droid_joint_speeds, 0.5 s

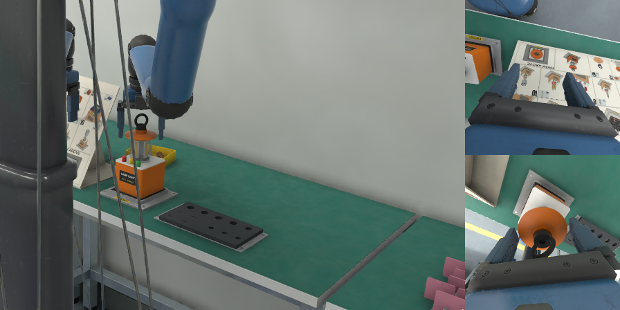R joints -50 20 83 0 -102 -168, 391 150 179, 1 1 -100, 61 -79 0, 94. L joints 33 -8 120 0 -112 -35, 328 379 196, 0 0 -100, 3 100 0, 80. Torso joints 832. Base. Camera -966 -957 765, 80 49 -34, 54 -84 7

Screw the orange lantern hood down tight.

[0.00, 0.00, 0.00, 0.00, 0.00, 0.00, 0.23, 0.00, 0.00, 0.00, 0.00, 0.00, 0.00, 0.15, 0.000, 0.000, 0.000, 0.000]
